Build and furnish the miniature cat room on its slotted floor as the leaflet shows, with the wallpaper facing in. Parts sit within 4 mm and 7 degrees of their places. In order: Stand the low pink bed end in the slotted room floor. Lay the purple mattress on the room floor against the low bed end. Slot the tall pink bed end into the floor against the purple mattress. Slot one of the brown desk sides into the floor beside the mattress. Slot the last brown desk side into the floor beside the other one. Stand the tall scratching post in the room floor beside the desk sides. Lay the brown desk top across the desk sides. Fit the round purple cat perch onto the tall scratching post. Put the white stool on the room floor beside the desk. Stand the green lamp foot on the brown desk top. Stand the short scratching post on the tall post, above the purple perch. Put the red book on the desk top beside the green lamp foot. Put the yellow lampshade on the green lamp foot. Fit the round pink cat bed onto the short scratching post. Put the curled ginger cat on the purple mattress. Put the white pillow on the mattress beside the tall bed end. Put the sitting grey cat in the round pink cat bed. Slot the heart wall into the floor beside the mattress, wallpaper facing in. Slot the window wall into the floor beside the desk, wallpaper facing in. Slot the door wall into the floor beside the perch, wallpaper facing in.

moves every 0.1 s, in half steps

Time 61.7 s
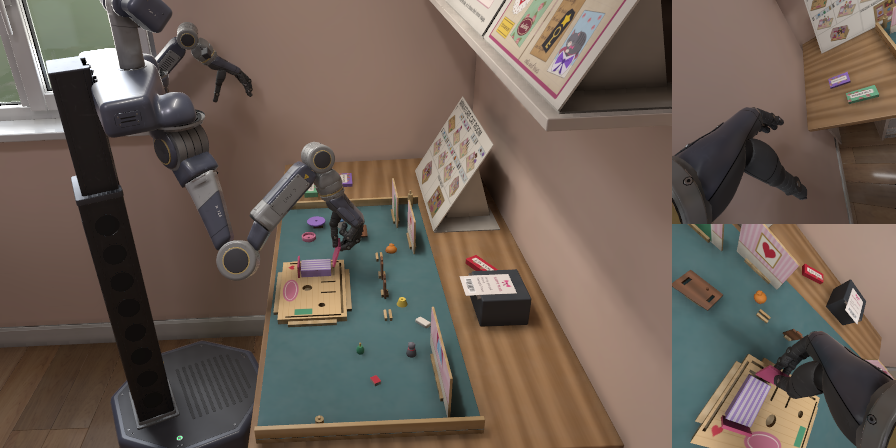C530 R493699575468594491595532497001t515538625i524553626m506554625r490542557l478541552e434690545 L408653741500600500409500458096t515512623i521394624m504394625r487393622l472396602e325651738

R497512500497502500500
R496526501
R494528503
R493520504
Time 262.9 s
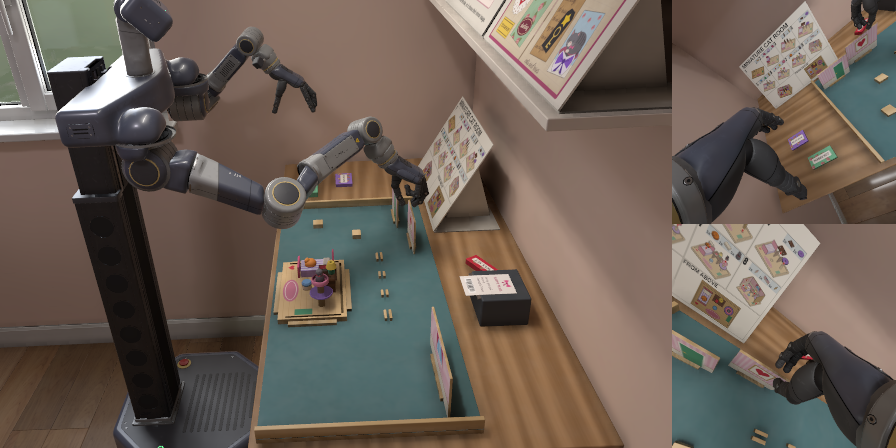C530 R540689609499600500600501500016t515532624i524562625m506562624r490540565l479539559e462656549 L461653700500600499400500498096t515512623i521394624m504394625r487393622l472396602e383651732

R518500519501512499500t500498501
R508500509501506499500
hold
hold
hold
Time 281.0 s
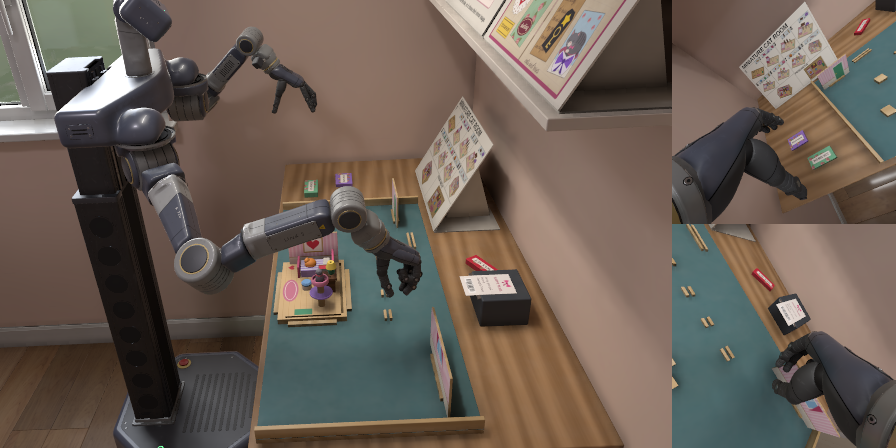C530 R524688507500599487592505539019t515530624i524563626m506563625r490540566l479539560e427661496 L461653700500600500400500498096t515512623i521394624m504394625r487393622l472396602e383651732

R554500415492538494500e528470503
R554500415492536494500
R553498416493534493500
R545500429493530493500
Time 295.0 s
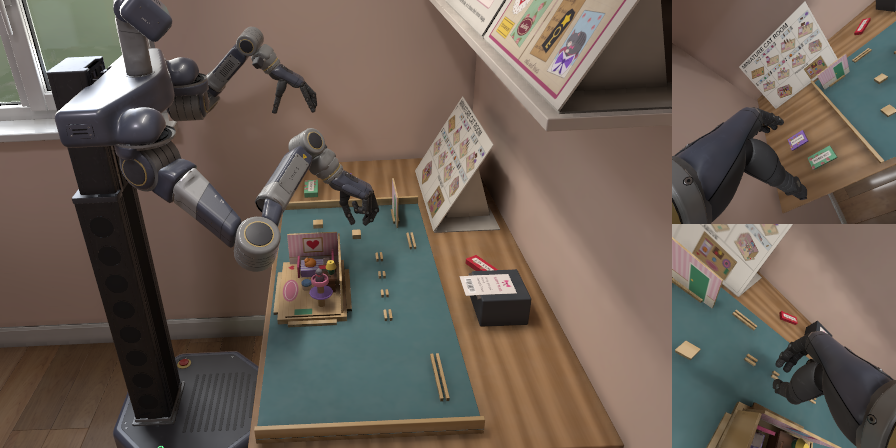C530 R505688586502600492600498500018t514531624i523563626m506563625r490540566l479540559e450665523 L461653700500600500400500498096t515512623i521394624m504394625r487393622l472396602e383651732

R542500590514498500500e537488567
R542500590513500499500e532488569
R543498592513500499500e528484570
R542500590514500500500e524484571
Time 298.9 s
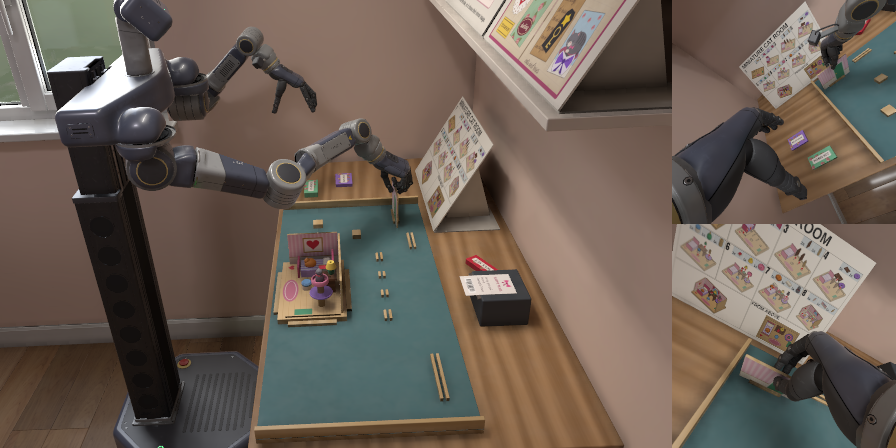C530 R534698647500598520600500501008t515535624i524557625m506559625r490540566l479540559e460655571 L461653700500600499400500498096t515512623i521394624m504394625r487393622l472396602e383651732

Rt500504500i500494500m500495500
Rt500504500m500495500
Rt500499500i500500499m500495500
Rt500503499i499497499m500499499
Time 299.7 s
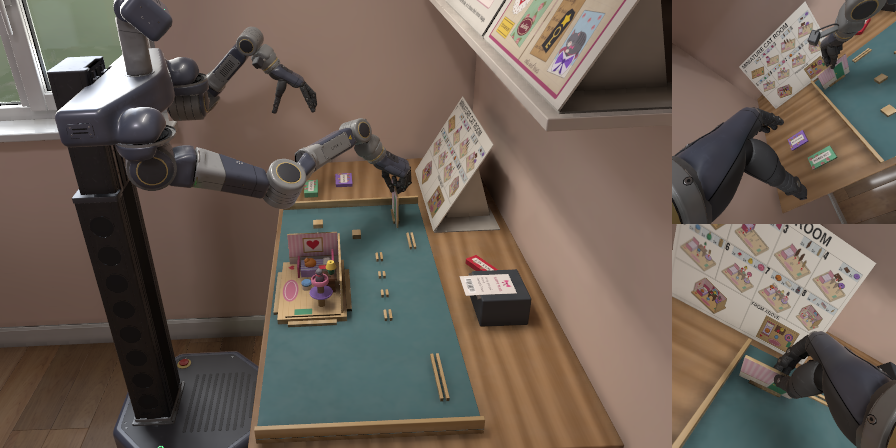C530 R534697647500598520600500501000t515538624i523553626m507554625r490540563l479540556e460655571 L461653700500600499400500498096t515512623i521394624m504394625r487393622l472396602e383651732

R496484498i498490496r500500497l501501498
R496474498l501501498
R497470497r500500497l501501498
R499470499l500500498
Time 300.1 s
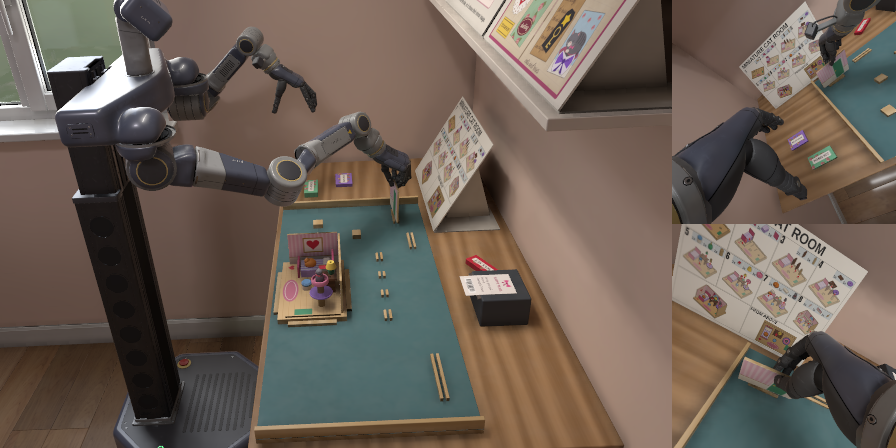C530 R534692647500598520600500501000t515538624i524552626m506554625r490540560l479541554e461653571 L461653700500600499400500498096t515512623i521394624m504394625r487393622l472396602e383651732

R497478497
R497486497r500501497l500500498
hold
hold
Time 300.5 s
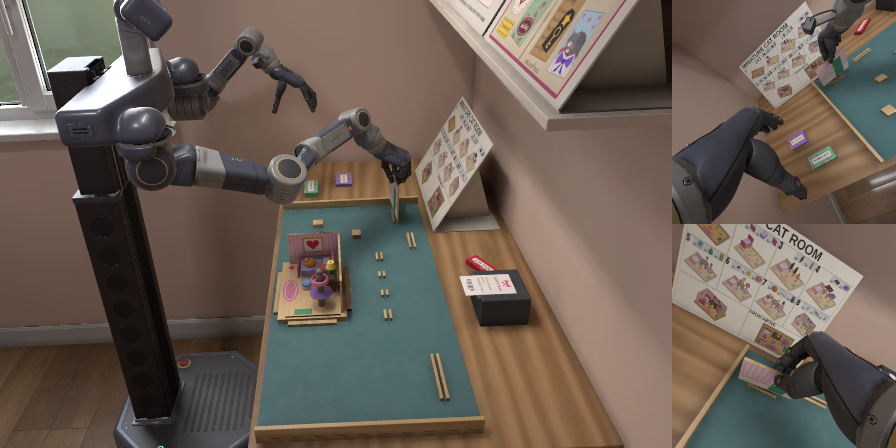C530 R534690647500598520600500501000t515538624i524552626m506554625r490541557l479541552e461652571 L461653700500600499400500498096t515512623i521394624m504394625r487393622l472396602e383651732

Rr499501499l500501499
R499496499
R497484497
R494466494501502501500r500502499
R491444481501506501500
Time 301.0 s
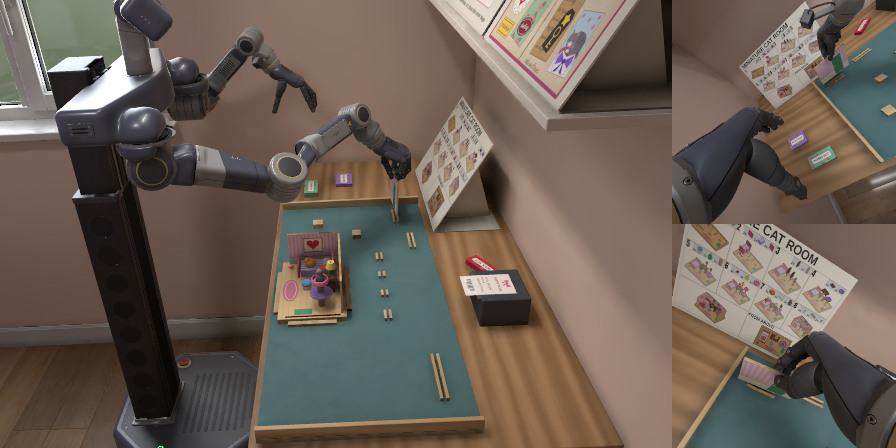C530 R533685646500598521600500500000t515538624i524552626m506554625r490543556l478542551e462651571 L461653700500600499400500498096t515512623i521394624m504394625r487393622l472396602e383651732

R484426466501512501500
R473426443501520501500e514480459
R463436427501524504500e511488448
R460450414501530504500e506500442
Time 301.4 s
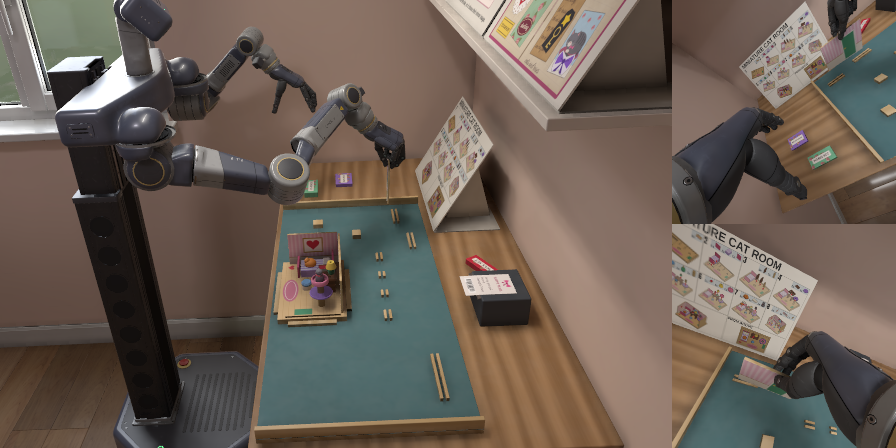C530 R528671633502598522599502485000t515538624i524552626m506554625r490543556l478542551e464648562 L461653700500600499400500498096t515512623i521394624m504394625r487393622l472396602e383651732

R455464407503532506500e501508441
R453476404503534506500e497514442
R453484401501534507500e494516445
R453492401503534509500e490520446
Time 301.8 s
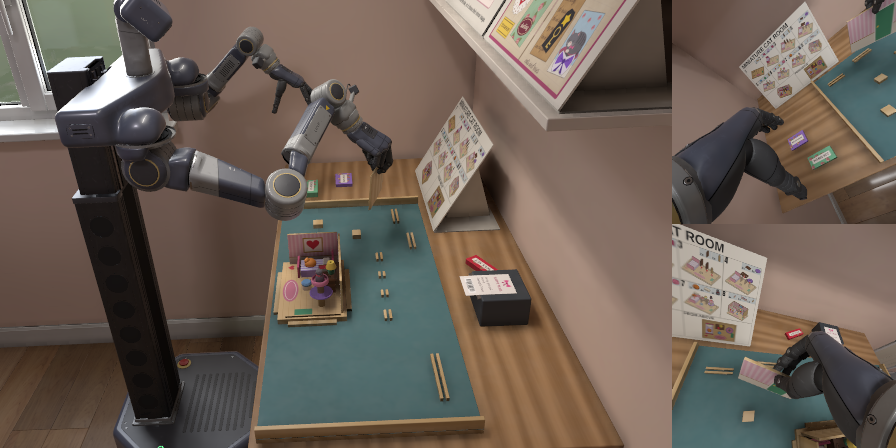C530 R518666613504597523592506460000t515538624i524552626m506554625r490543556l478542551e464651549 L461653700500600499400500498096t515512623i521394624m504394625r487393622l472396602e383651732

R453494401504534507500e487520446
R453498401504534507500e483524447
R453500401503536509500e483514444
R453500401503536509500e483484422
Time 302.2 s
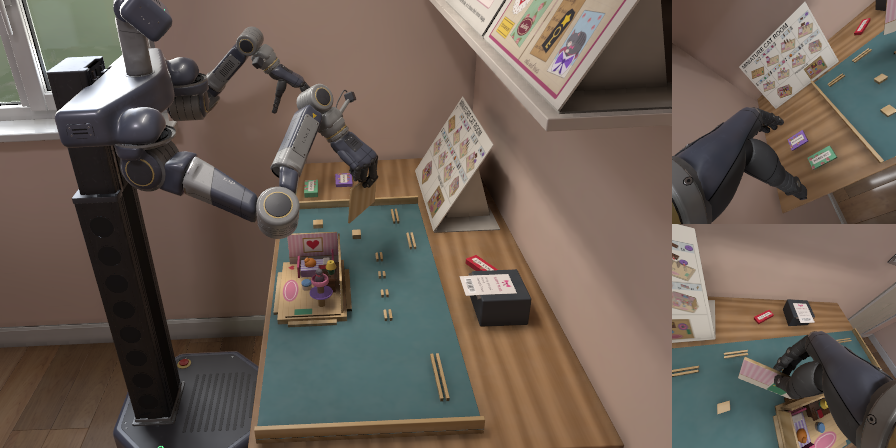C530 R508665592506597525578511438000t515538624i524552626m506554625r490543556l478542551e460655537 L461653700500600499400500498096t515512623i521394624m504394625r487393622l472396602e383651732

R453500401504534507500e480450401
R451502400504534507500e471438395
R451502400503534509500e461440399
R451502400504534510500e454446411
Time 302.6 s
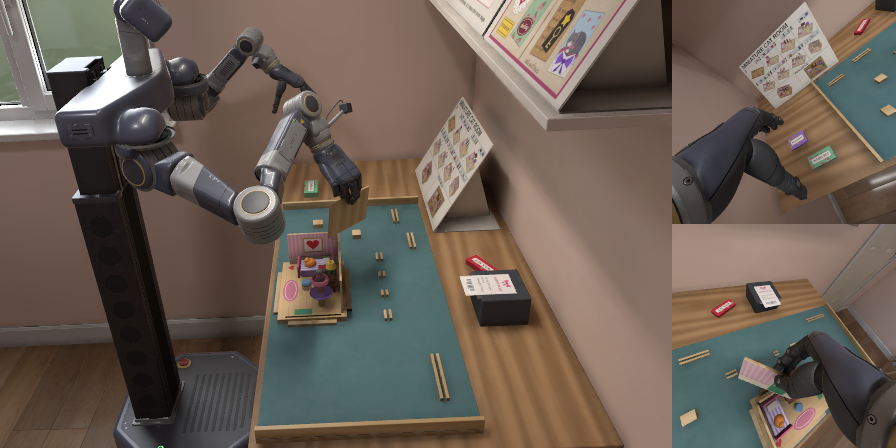C530 R499666571509596526559516421000t515538624i524552626m506554625r490543556l478542551e454644515 L461653700500600499400500498096t515512623i521394624m504394625r487393622l472396602e383651732

R453500401505536509500e445456417
R451502403505536509500e437460419
R451500403505534509500e430452426
R453500401505534509500e418442429 Le503500500
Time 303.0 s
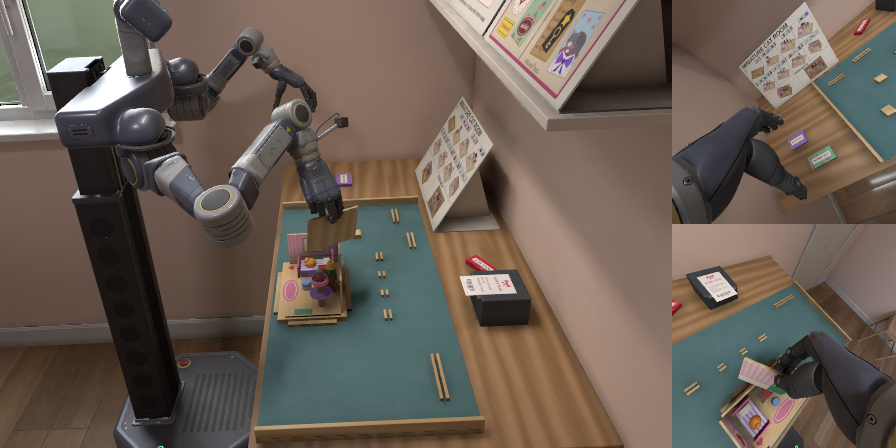C530 R489666550511595528536523409000t515538624i524552626m506554625r490543556l478542551e440635497 L461652700500600499400500498096t515512623i521394624m504394625r487393622l472396602e383651732

R453500401505534509500e410434437
R451500403505534509500e404436445
R453500404505532509500e400430460
R454502406507532507500e400436471
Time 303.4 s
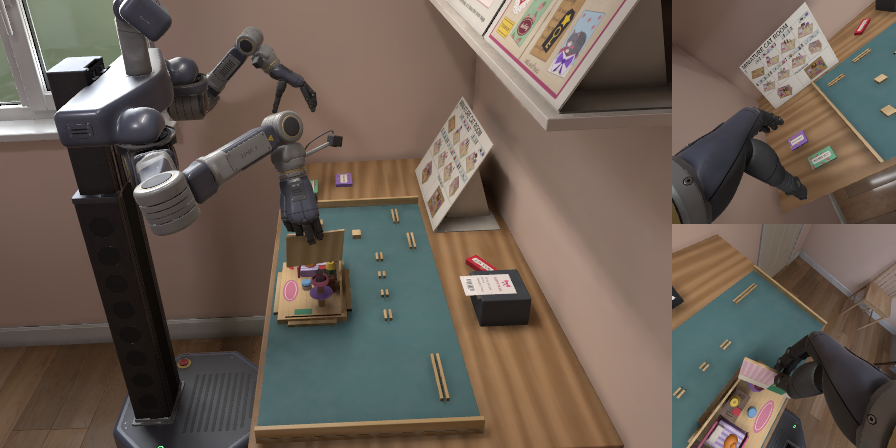C530 R479667529512595529511528405000t515538624i524552625m506554625r490543556l478542551e419620485 L461653700500600500400500498096t515512623i521394624m504394625r487393622l472396602e383651732

R457510411507532507500e410462478
R469532433506526506500e439480489
R485558459503518506500e476498495
R502578487e509522497
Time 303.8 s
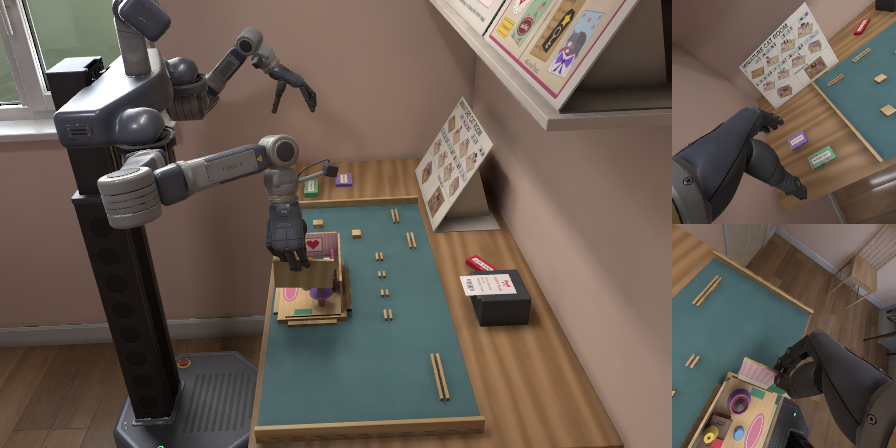C530 R474676517514594531493532406000t515538624i524552625m506554625r490543556l478542551e405615482 L460652700500600500400500498096t515512623i521394624m504394625r487393622l472396602e383651732

R510586507500502500500e523540498
R510572513e525538501
R507552510e521526502
R503530506
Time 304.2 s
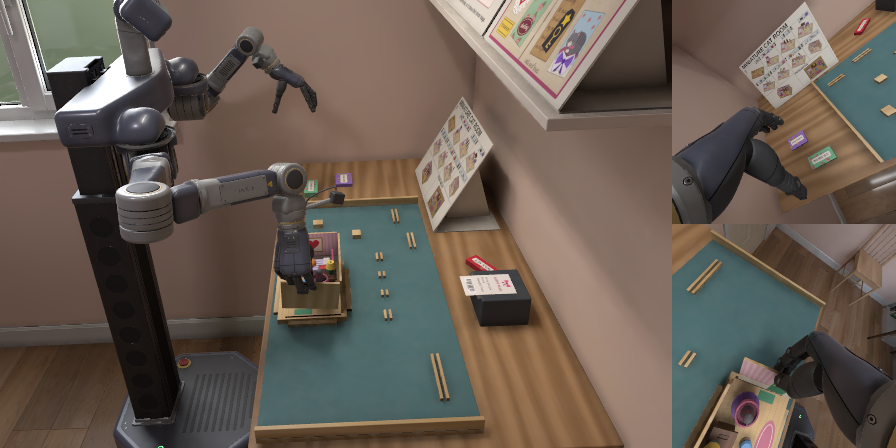C530 R476690519514594531493532406000t515538624i524552625m506554625r490543556l478542551e410622482 L461653700500600500400500498096t515512623i521394624m504394625r487393622l472396602e383651732

R500514503
R499504501
hold
hold
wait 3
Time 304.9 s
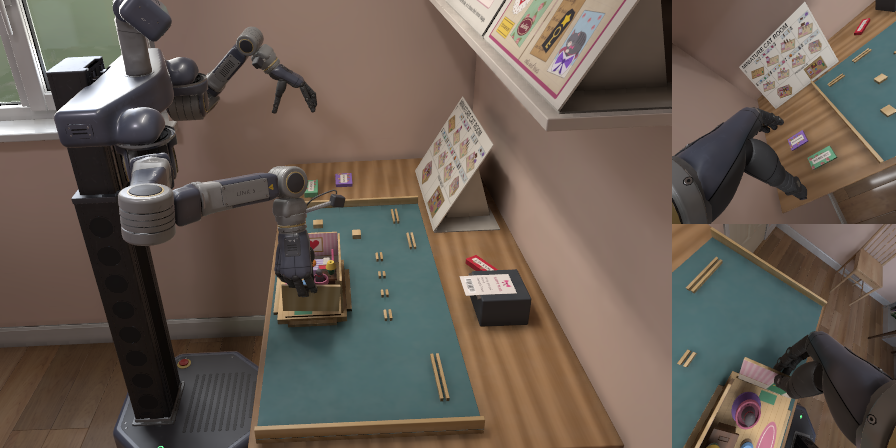C530 R476691519514594531493532405000t515538624i524552625m506554625r490543556l478542551e410624482 L461653700500600500400500498096t515512623i521394624m504394625r487393622l472396602e383651731

Ri498490496m500494497
hold
hold
hold
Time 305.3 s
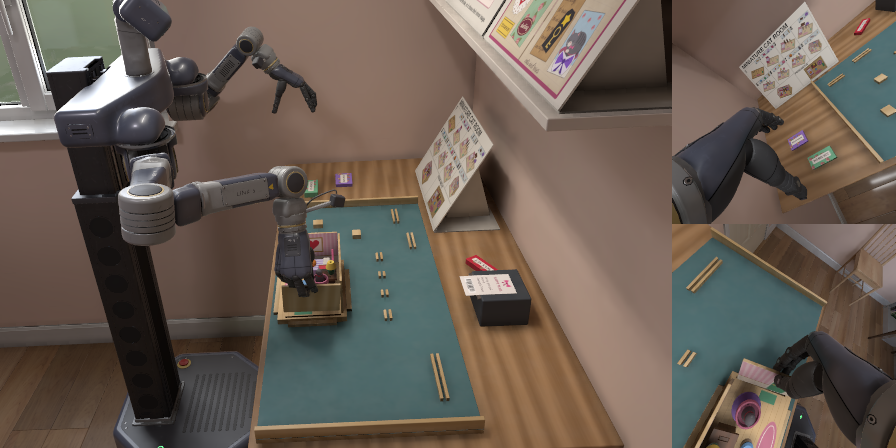C530 R476691519514594531493532405000t515538624i525552625m506554625r490543556l478542551e410624482 L461653700500600500400500498096t515512623i521394624m504394625r487393622l472396602e383651731

hold
R499500501
hold
hold
R499498501
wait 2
R497500500501502501500
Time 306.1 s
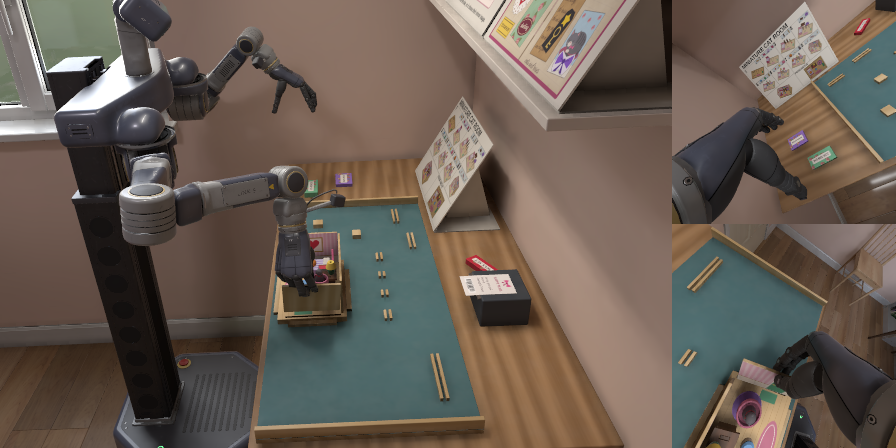C530 R476691519514594531493532405000t515538624i525552625m506554625r490543556l478542551e411624482 L461653700500600500400500498096t515512623i521394624m504394625r487393622l472396602e383651731

R497502500501506504500
R499506501501506504500
R500508503501506504500
R498508504
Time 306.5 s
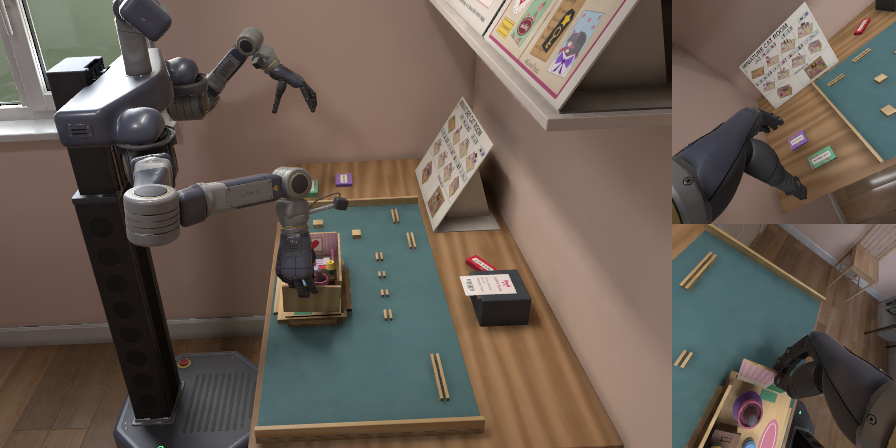C530 R476693520512594531488532406000t515538624i525552625m506554625r490543556l478542551e413625483 L461653700500600500400500498096t515512623i521394624m504394625r487393622l472396602e383651731

R497508506500502500500
R496508504t503515495i496490496
R497506500
R497504497
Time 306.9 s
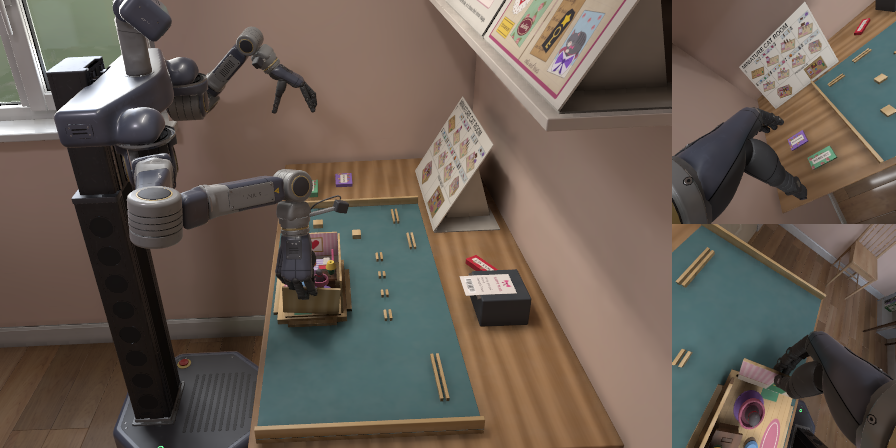C530 R476694521512594531487532406000t515538624i523552626m506554625r490543556l478542551e413626483 L461653700500600500400500498096t515512623i521394624m504394625r487393622l472396602e383651731

R499502496
R500498497497500500500
R500496500492500500500
R500494514480498500500
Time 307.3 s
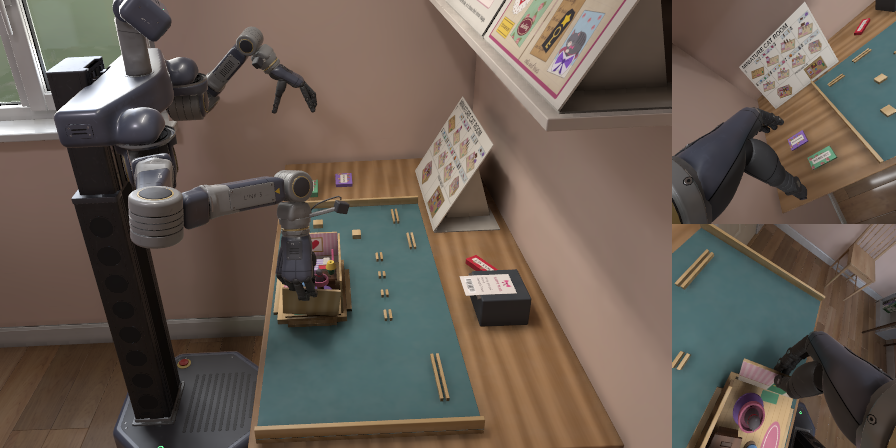C530 R476695520512595528487530405000t515538624i523552626m506554625r490543556l478542551e414625483 L461653700500600500400500498096t515512623i521394624m504394625r487393622l472396602e383651731

R498494527473498501500
R502494531470498501500e570478533
R504494530472496499500e570482538
R504498524477496499500
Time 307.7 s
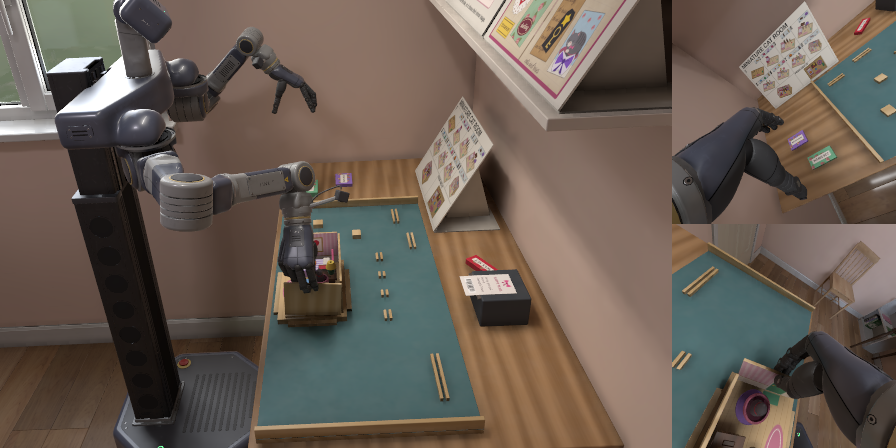C530 R477694525512599508489510401000t515538624i523552626m506554625r490543556l478542551e428622490 L461653700500600500400500498096t515512623i521394624m504394625r487393622l472396602e384651732

R501500516483498497500
R497504508490500496500
R494506506494500494500
R490510504496498493500
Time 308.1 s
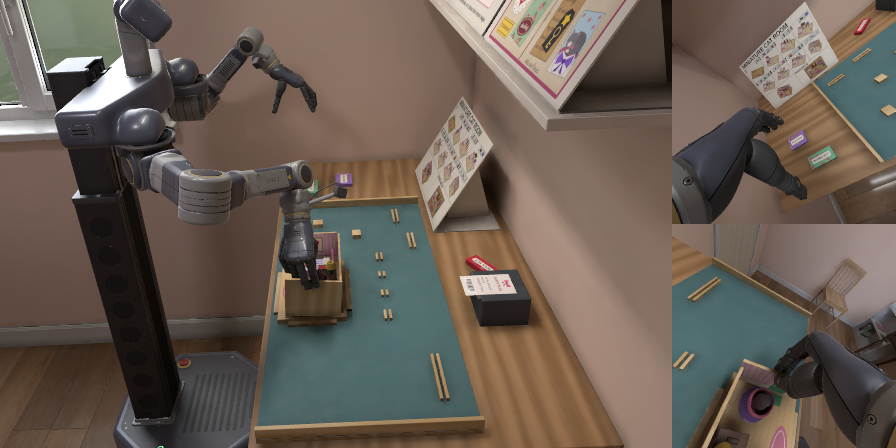C530 R477694527515599499490501401000t515538624i523552626m506554625r490543556l478542551e434622493 L461653700500600500400500498096t515512623i521394624m504394625r487393622l472396602e384651732

R489510505496498493500
R489508505497500494500
R490506504497500494500
R493502501497500497500
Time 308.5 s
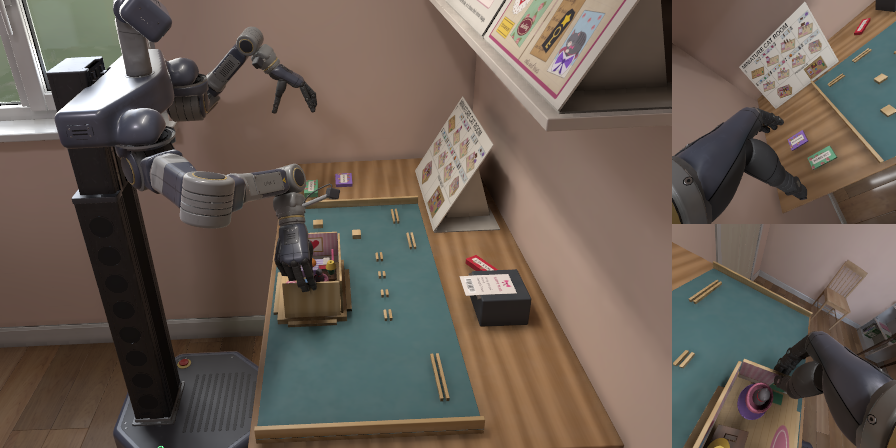C530 R476696528519598497491499400000t515538624i523552625m506554625r490543556l478542551e434623493 L461653700500600500400500498096t515512623i521394624m504394625r487393622l472396602e384651732

hold
R497500500
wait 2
Rt503512496i499493497m500495498
Rt501504499i500497499m500498499
Rt500499500i500501500m500501500
Rt500498500i500502500m500502500
Rt500497500i500503500m500504500
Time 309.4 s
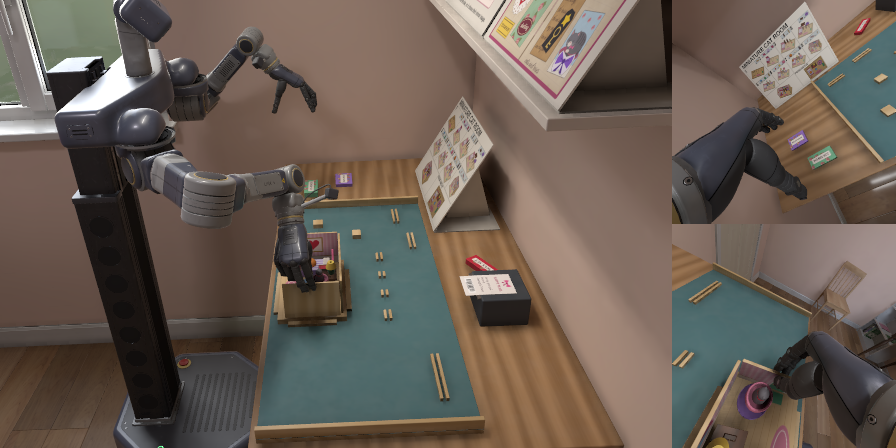C530 R475697529520598496491498400004t515536625i523553626m507555625r490543556l478542551e435624494 L461653700500600500400500498096t515512623i521394624m504394625r487393622l472396602e384651732

Rt500496500i500504500m500504500
Rt500492500i500511500m500509500r500498504l500499501
Rt500495500r500499503l501498505
Rr500498507l500499504
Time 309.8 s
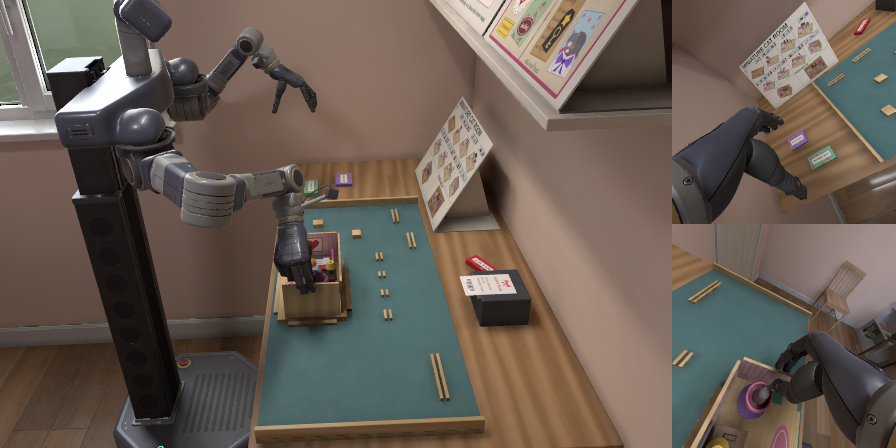C530 R475697529520598496491498400016t515530625i523560626m507562625r490542558l478541552e435624494 L461653700500600500400500498096t515512623i521394624m504394625r487393622l472396602e384651732

Rr500500504l500499503
Rr500500504l500500502
Ri501500500r500500502
R499496499r500500502l500500502
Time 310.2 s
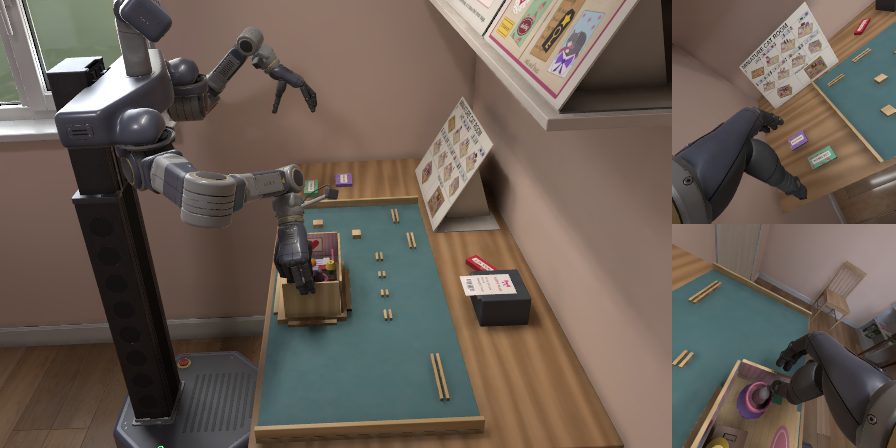C530 R475697529520598496491498400021t515529625i523565626m507565625r490541563l478540556e435624494 L461653700500600500400500498096t515512623i521394624m504394625r487393622l472396602e384651732

R499486499
R497474500r500500502l500500502
R497458500500494500500r500499501e492470500
R499446499499486501500r500499501e485464495
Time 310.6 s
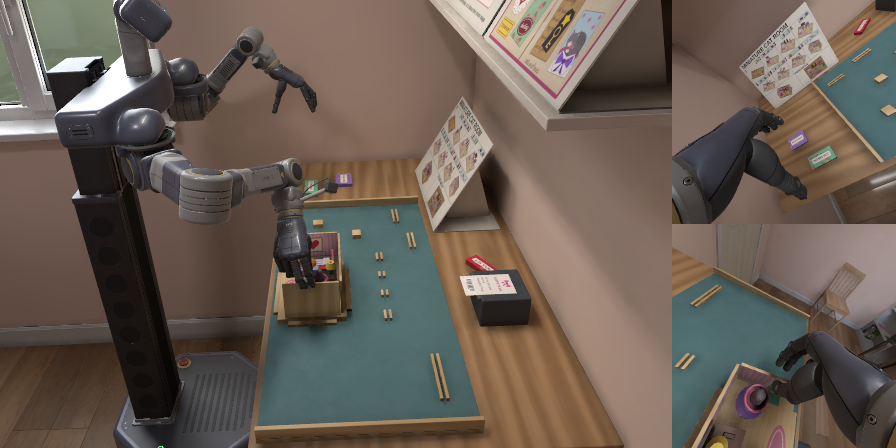C530 R475693529520598496491498400021t515529625i524565626m507565625r490541565l478540558e433620493 L461653700500600500400500498096t515512623i521394624m504394625r487393622l472396602e383651732

R497448497496474504500e476472490
R496460496493460507500l501499501e468492481
R496468496493452507500e461500479
R497474494493450507500e454500475
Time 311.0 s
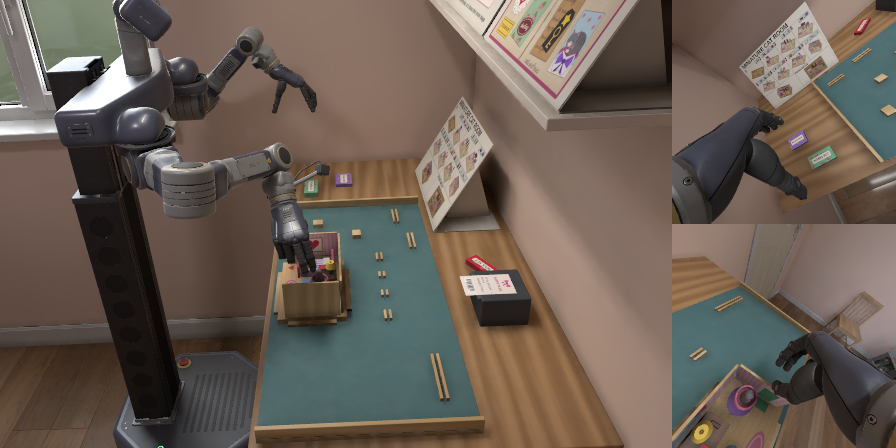C530 R475682528516599497520494402021t515529625i524565626m507565625r490540566l479539560e427617490 L461653700500600500400500498096t515512623i521394624m504394625r487393622l472396602e383651732

R497482494493448507500e448492478
R496486496494446508500e441496476
R496486496496446507500e431496477
R496488496496448507500e430510476
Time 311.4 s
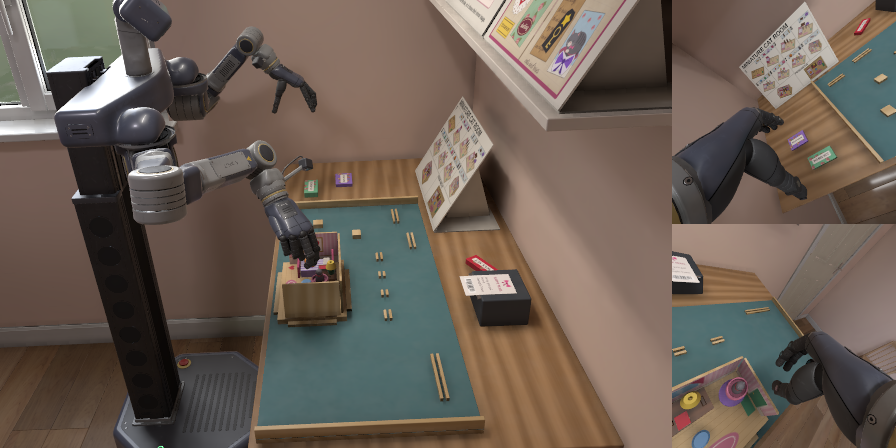C530 R474678527511599498557492418021t515529625i524565626m507565625r490540566l479539560e414616484 L461653700500600500400500498096t515512623i521394624m504394625r487393622l472396602e383651732

R496490496496448507500e427512479
R496492496497448506500e423500485
R496494493497448506500e418494490
R494494494498446507500
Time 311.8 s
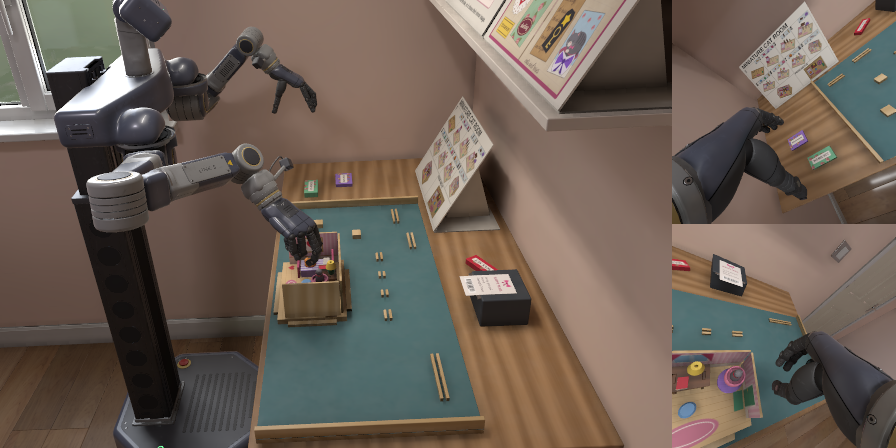C530 R474677526507600498584493446021t515529625i524565626m507565625r490540566l479539560e397616481 L461653700500600500400500498096t515512623i521394624m504394625r487393622l472396602e383651732

R496494496498446507500
R496496496500448506500
R496496496500450506500e450502503
R497496497501454504500
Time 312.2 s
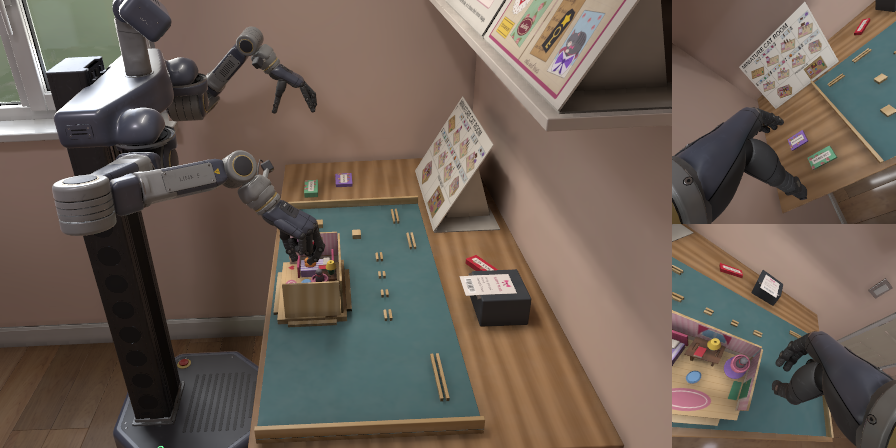C530 R473676525502600499598498483021t515529625i524565626m507565625r490540566l479539560e384617481 L461652700500600500400500498096t515512623i521394624m504394625r487393622l472396602e384651732

R497496497501466504500
R497498497500478503500
hold
hold
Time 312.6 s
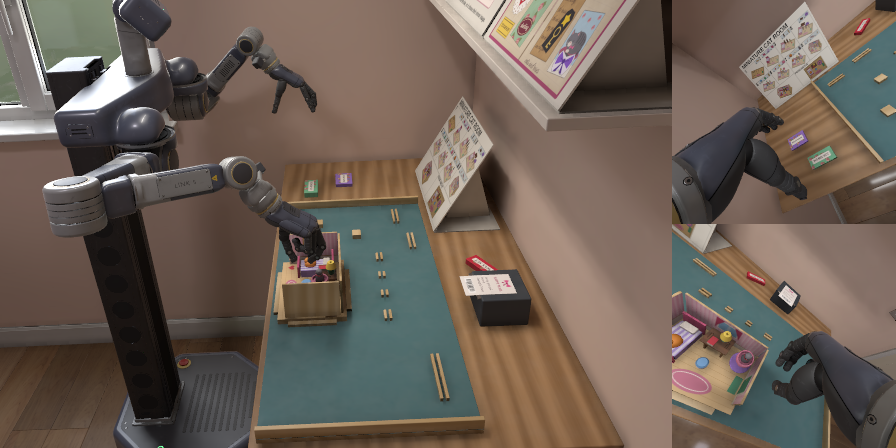C530 R473675525500600500600500501021t515529625i524565626m507565625r490540566l479539560e381618481 L461653700500600500400500498096t515512623i521394624m504394625r487393622l472396602e383651731

hold
hold
hold
hold
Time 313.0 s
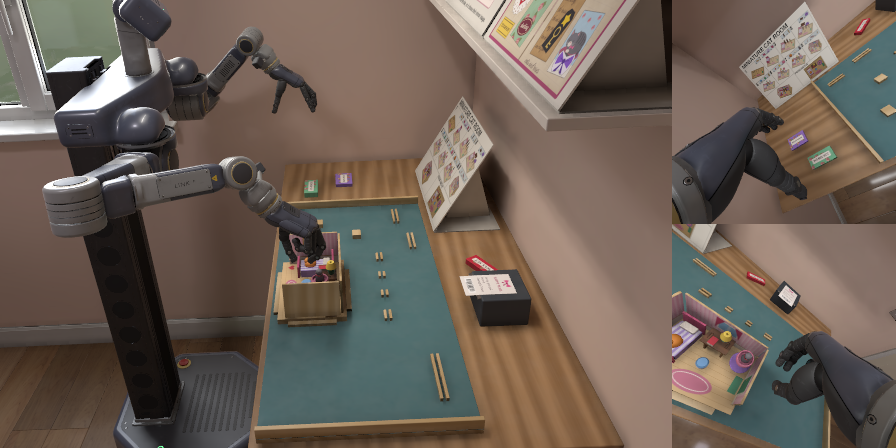C530 R473675525500600500600500501021t515529625i524565626m507565625r490540566l479539560e381618481 L461653700500600500400500498096t515512623i521394624m504394625r487393622l472396602e383651731

hold
hold
hold
hold
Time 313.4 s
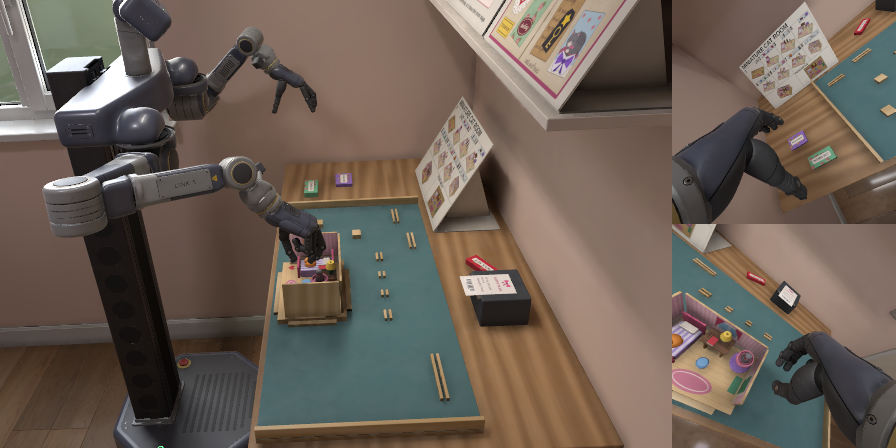C530 R473675525500600500600500500021t515529625i524565626m507565625r490540566l479539560e381618481 L461653700500600500400500498096t515512623i521394624m504394625r487393622l472396602e383651731

done
